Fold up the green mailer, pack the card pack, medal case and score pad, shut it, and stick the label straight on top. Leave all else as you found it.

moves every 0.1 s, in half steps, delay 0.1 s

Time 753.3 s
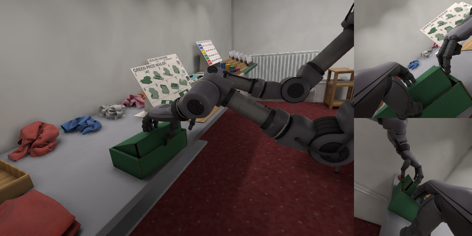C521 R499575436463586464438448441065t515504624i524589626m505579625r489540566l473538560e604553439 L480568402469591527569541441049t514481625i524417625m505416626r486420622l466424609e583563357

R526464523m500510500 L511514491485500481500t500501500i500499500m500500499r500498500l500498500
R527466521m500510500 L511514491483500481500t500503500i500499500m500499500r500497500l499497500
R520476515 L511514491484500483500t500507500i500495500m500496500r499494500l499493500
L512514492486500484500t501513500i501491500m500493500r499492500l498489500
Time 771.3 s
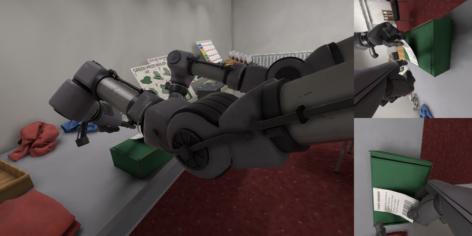C521 R474565402420535451547587486000t515541624i521552625m505549625r488543556l472540550e565527377 L434559400441554560422480441000t531418589i530357597m505460564r489462559l473464554e508528313

L529538526
L513530510
L501524497
L498524496
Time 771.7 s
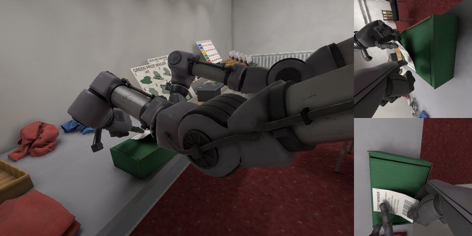C521 R475565402420535451547587486000t515541624i521552625m505549625r488543556l472540550e565527377 L438566403441554560422480441000t531418589i530357597m505460564r489462559l473464554e511530314

L502526499
R501500502 L502524499
L504522498
Li500502502
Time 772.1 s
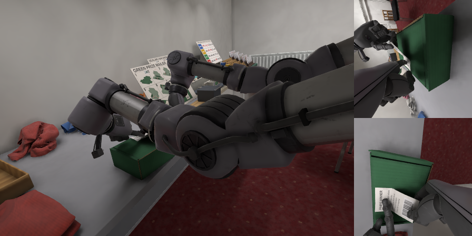C521 R474565402420535451547587486000t515541624i521552625m505549625r488543556l472540550e565527377 L437569403442554561422483440000t531418589i530356596m505460564r489462559l473464554e510530314

Li500503504
L505516498i499504504
Rt500498500i500500501m500499500 Li499504505
Rt498490501i500500501m500499500 Li499505505
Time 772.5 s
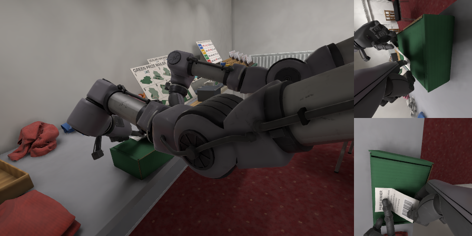C521 R474565402420535451547587486000t515540624i521552625m505549625r488543556l472540550e565527377 L438569403443555561421484440000t531418589i530357597m505460564r489462559l473464554e510530314

Ri500500499m500499500
Rt498491500i500501499m500499499
Rt498490500 Li500504504
Rt498489500m500501500
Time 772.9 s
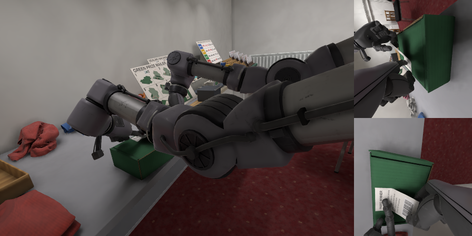C521 R474565402420535451547587486009t513526625i521552625m505548625r488543556l472540550e565527377 L438569403443555561421484441000t531418589i530357597m505460564r489462559l473464554e510530314

Rt498488499
Li500503504
Rt499496500
Rt500499500
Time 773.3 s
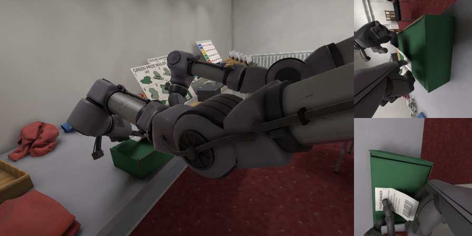C521 R474565402420535451547587486019t511517624i521552625m505549625r488543556l472540550e565527377 L438569403443555561421484441000t531418589i530357597m505460564r489462559l473464554e510530314

Li500503503
hold
Li500502501
hold
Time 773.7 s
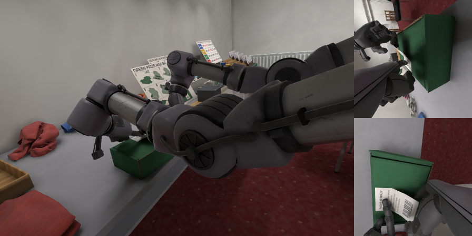C521 R474565402420535451547587486018t511517624i521552625m505549625r488543556l472540550e565527377 L438569403443555561421484440000t531418589i530357597m505460564r489462559l473464554e510530314

hold
R505502498 Li500502503
Li500503504
Li499504506
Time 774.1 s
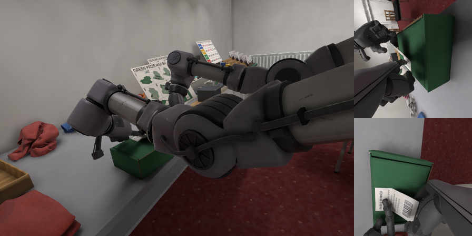C521 R474565402420535451547587486019t511517624i521552625m505549625r488543556l472540550e565528376 L438569404443555561421484440000t531418589i530356596m505460564r489462559l473464554e510530314

Ri500499500
Li499505506
R504502498 Li500504504
R501498502501500502500 Li500498498
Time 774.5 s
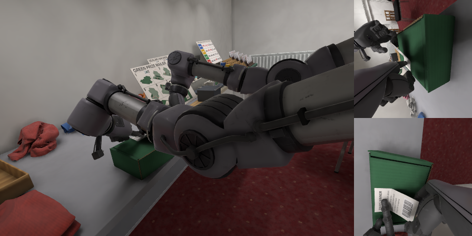C521 R475565402420535451547587486018t511517624i521552625m505549625r488543556l472540550e565528376 L438569404443555561421484441000t531418589i530357598m505460564r489462559l473464554e510530314

R496492506505500506500 L504518498i501496494
R491488509509500511500 L504520498i501495493
R489492509514500516500 Li501496493
R494492507513500514500 Li500499497
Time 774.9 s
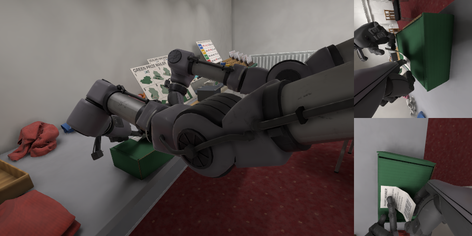C521 R472563404418532453540591492018t511517624i521551625m505549625r488543556l472540550e566529375 L437569404442555561422484440000t531418589i531353592m505460564r489462559l473464554e509529314

R504488498 Li500503503
R508484494 Li499507509
R508480494 Li499505508
R508478494
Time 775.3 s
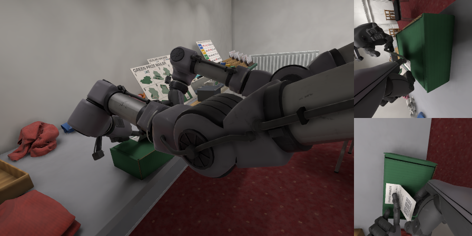C521 R473559404417531454538593495022t511517624i522560627m505549625r488543556l472540550e566531374 L438569404443555561421484441000t531418589i531352591m505460564r489462559l473464554e510530314

R509476491
R506480493 Li499509511
R502488495 Li498513515
hold
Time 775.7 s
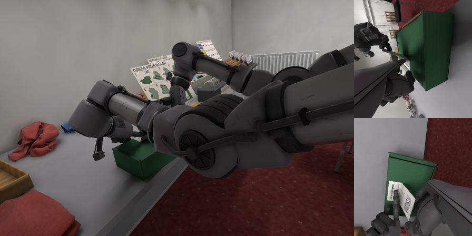C521 R474557403417531454538592495025t511517624i522565628m505549625r488543556l472540550e566532373 L439570403444555562420485442000t531418589i531351590m505460564r489462559l473464554e510530314

Li498513515
Li498513515
hold
R501494497
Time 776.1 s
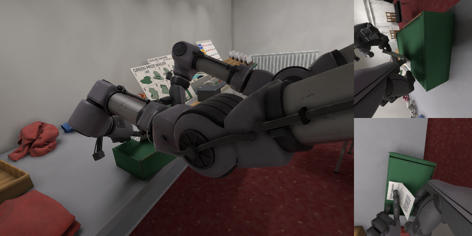C521 R474557403417531454538592495024t511517624i522563628m505549625r488543556l472540550e566532373 L439570404445556562420485442000t531418589i531353592m505460564r489462559l473464554e509529314

R503488497 Li498513515
R504482494
Li498513514
Li499509511
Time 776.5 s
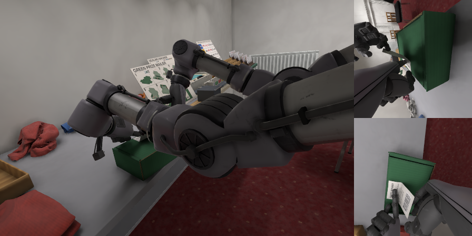C521 R474555402417531454538592495025t511517624i522565628m505549625r488543556l472540550e566532373 L439569404445556562420485442000t531418589i531354593m505460564r489462559l473464554e509529314

R501492497 Li499507509
Li499506507
L497514497i500501502
Li500497497
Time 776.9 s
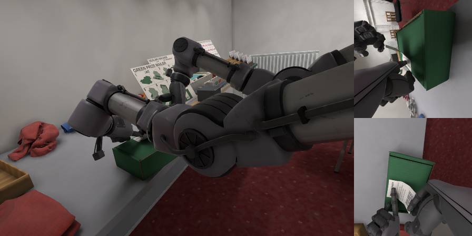C521 R474554402417531454537593495018t511517624i521552625m505549625r488543556l472540550e566532373 L439569404444555562421485441000t531418589i531355595m505460564r489462559l473464554e509529314

Rt500501500 Li501495493
R499502498 Li501496493
Li500499497
hold
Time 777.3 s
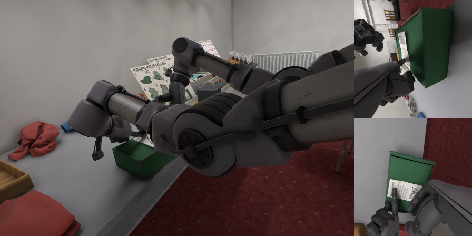C521 R474554402417531454537593495018t511518624i521552625m505549625r488543556l472540550e566532373 L438570404442555561422484440000t531418589i531351589m505460564r489462559l473464554e510529314

Li500500499
hold
R508502499
R522502499
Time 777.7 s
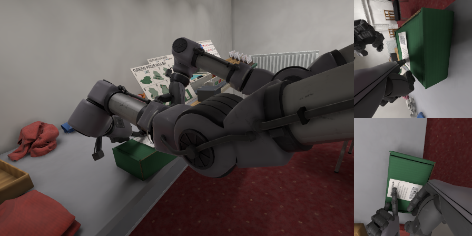C521 R474554402417531454537593495018t511518624i521552625m505549625r488543556l472540550e566532373 L438569404442555561421484440000t531418589i531351589m505460564r489462559l473464554e510530314

R535502500
R540502502
R541500508499500503500 L505508498i500499498
R540494521495504509500 L510494498496502506500
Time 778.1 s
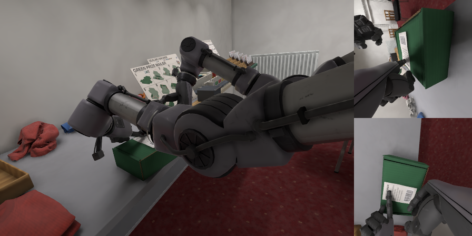C521 R481554403417530454536593495018t511518624i521552625m505549625r488543556l472540550e570539372 L438569403442555561421484440000t531418589i531352590m505460564r489462559l473464554e510530314

R543490531493508514500 L512482497496504506500i500498497
R542488536492508517500 L514474496498504505500i500497494
R541488537490508517500 L515474493i500501500
R541488537490508517500 L518482487i500503505
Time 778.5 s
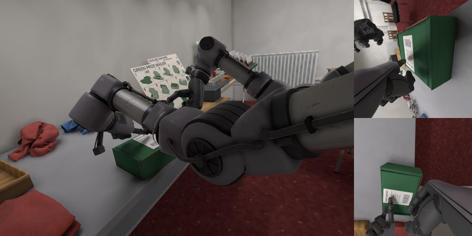C521 R490551410411518458526596487018t511518624i521552625m505549625r488543556l472540550e579546377 L441565402443554561421481442000t531418589i531352590m505460564r489462559l473464554e512534313

R536490532493506514500 L522494481
R521494517 L522506481i500501501
L518514486i500502503
L512518488i500503503
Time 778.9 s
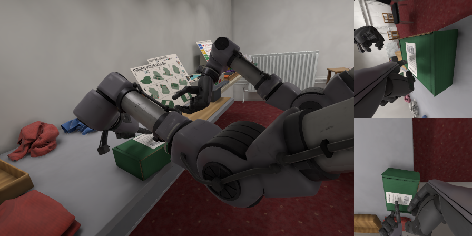C521 R495549415409511460519597484018t511518624i521552625m505549625r488543556l472540550e585549380 L446566399442554561421481442000t531418589i530355595m505460564r489462559l473464554e517541311

L510522489i500502502
L507526492
L505524496
hold
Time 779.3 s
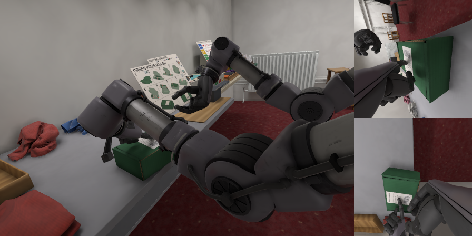C521 R494549415409511460519597484018t511518624i521552625m505549625r488543556l472540550e585549380 L446568398443554562421482442000t531418589i530356596m505460564r489462559l473464554e518544309

Li500501501
Li500502502
L507508497i500502503
L506490495i500502503
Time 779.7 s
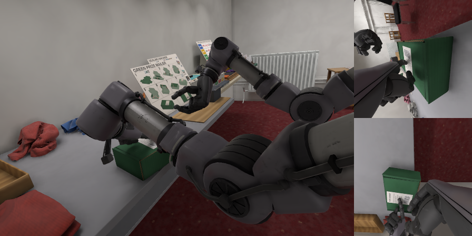C521 R494549415409511460519597484018t511518624i521552625m505549625r488543556l472540550e585549380 L447569397443554562420483442000t531418589i530357597m505460564r489462559l473464554e518544309

L513478490
L522480481i500499500
L527494477i500499498
L525510478
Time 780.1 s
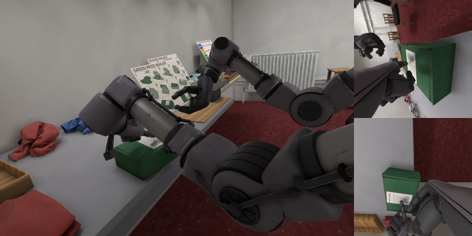C521 R495549415409511460519597484018t511518624i521552625m505549625r488543556l472540550e585549380 L451566394442554561421481442000t531418589i530358599m505460564r489462559l473464554e522548307

L519518483i500497496
L510524489i501495494
L506524495
L505518496i501495493
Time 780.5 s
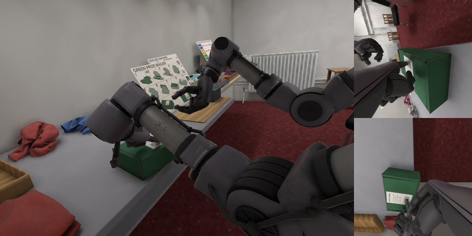C521 R494549415409511460519597484018t511518624i521552625m505549625r488543556l472540550e585549380 L453569391442554562421482442000t531418589i530356596m505460564r489462559l473464554e525552305

Li501495493
L507514497i501495493
Li501495493
Li501496493
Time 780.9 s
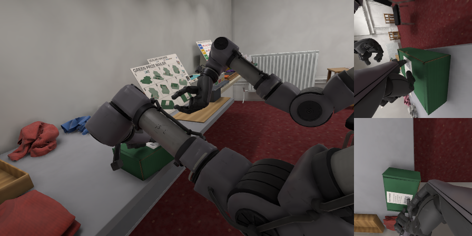C521 R494549415409511460519597484018t511518624i521552625m505549625r488543556l472540550e585549380 L453570391443554561421482442000t531418589i531351590m505460564r489462559l473464554e525552305

hold
Li500497494
hold
R504500498 Li501496493
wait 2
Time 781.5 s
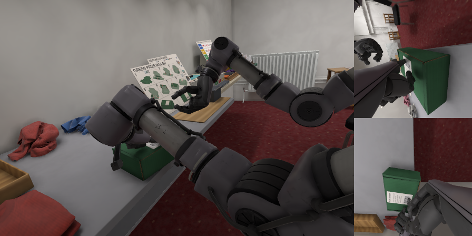C521 R495549414409511460519597484018t511518624i521552625m505549625r488543556l472540550e585549380 L454570391443554561421482442000t531418589i531350588m505460564r489462559l473464554e525552305

L504508498i500499497
Li500500501
R503500501t503509500i501506500m500507500r500498507l501498506 L504506498i500502503
R510496508t504511500i501514500m500516500 L504492498i499504506
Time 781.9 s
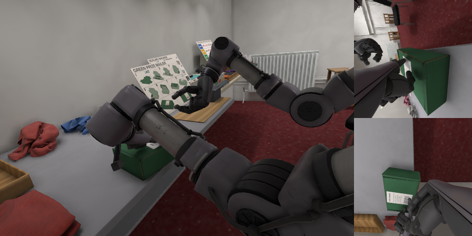C521 R495549415409511460519597484017t513522624i521554625m505553625r488541559l473539554e585549380 L454570391443554562421482442000t531418589i531350588m505460564r489462559l473464554e525552305

R520492520t503505500i502516500m500518500 L503472497i499509512
R525488526t502497500i501515500m500516500r500499505l500499505 L500454489i498513515
R524488529t501491500i501512500m500513500 L495446478i499507508
R523488527t500490500i501512500m500512500r500500503 L487446457i500500499
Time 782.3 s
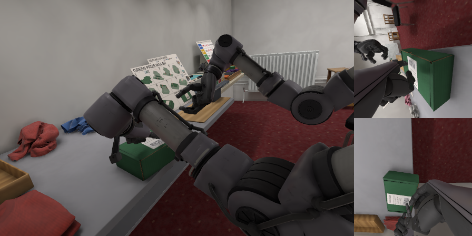C521 R499547419409511460519597484034t515522624i523571625m505572625r489540565l473537559e588549385 L454562389442554561421481442000t531418589i530362602m505460564r489462559l473464554e525552305

R525490526498500501500t500490500i501510500m500510500 L485446437i501496495
R524490524 L484448426i500496496
R524490524 L483446422
R517492519 L484444424500502500500
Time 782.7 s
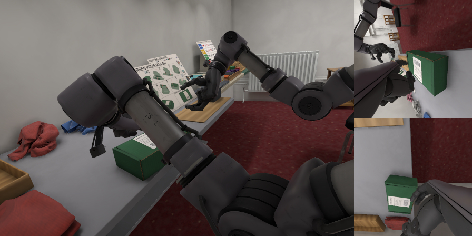C521 R504545425409511460519597483054t515513624i524581625m505581625r489540566l473537560e592548391 L451550374442554561421480442000t531418589i530357597m505460564r489462559l473464554e519554295

L483444427
L488462448
L495486478
hold
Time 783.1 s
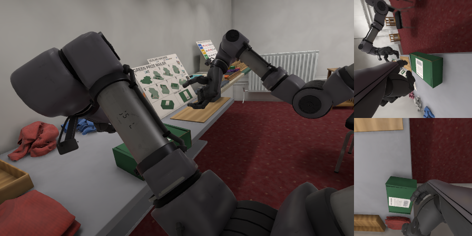C521 R505544426409511460519597483054t515512624i524581625m505582625r489540566l473537560e593548392 L448542363443554561420480443000t531418589i530357597m505460564r489462559l473464554e512553287

hold
hold
hold
R498500501
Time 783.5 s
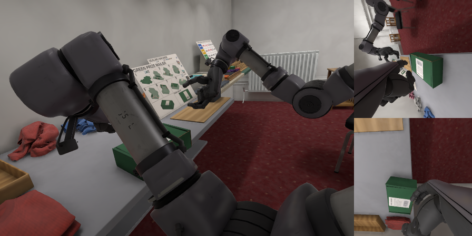C521 R505544426409511460519597483054t515512624i524581625m505582625r489540566l473537560e593548392 L449543364443554562420480443000t531418589i530357597m505460564r489462559l473464554e512553287

R498500501 L497500499
R497500499
R497500499
hold
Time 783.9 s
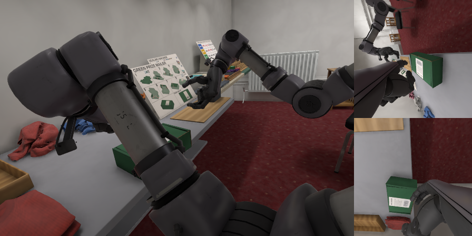C521 R505544426409511460519597483054t515512624i524581625m505582625r489540566l473537560e593548391 L448543363443554562420480443000t531418589i530357597m505460564r489462559l473464554e512553286

hold
hold
hold
hold
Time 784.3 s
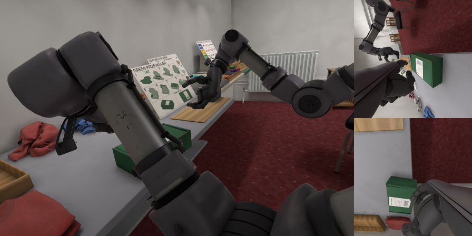C521 R505544426409511460519597483054t515512624i524581625m505582625r489540566l473537560e593548392 L448543363443554562420480443000t531418589i530357597m505460564r489462559l473464554e512553286

hold
hold
hold
hold
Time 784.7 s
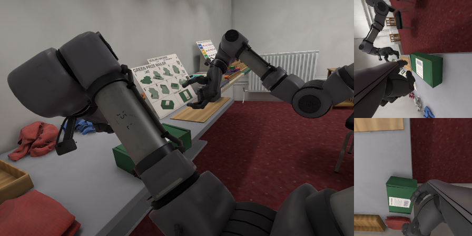C521 R505544426409511460519597483054t515512624i524581625m505582625r489540566l473537560e593548392 L448543363443554562420480443000t531418589i530357597m505460564r489462559l473464554e512553286

hold
hold
hold
hold
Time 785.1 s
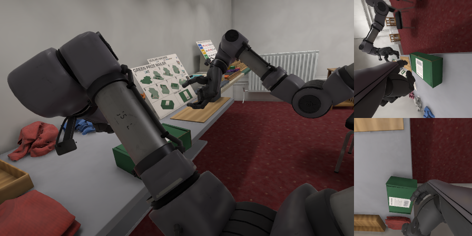C521 R505544426409511460519597483054t515512624i524581625m505582625r489540566l473537560e593548392 L448543363443554562420480443000t531418589i530357597m505460564r489462559l473464554e512553286

done
